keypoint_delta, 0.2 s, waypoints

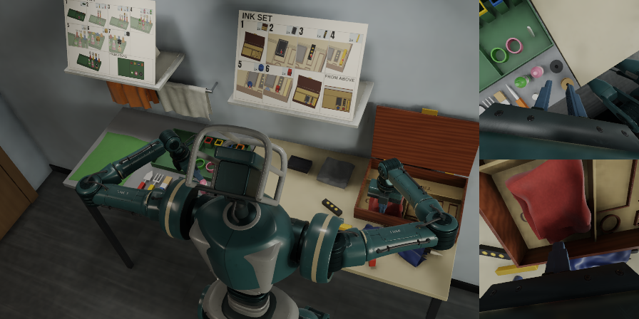R 293 1448 972, -6 100 -6, 92 3 -40, 0. L -354 1331 1115, 25 97 4, 37 -6 -93, 28. Base. Camera 1512, -11 75 65, 99 15 0

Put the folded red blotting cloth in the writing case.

R491517498497500502505500498 L501499500498501500499500500 B500500500
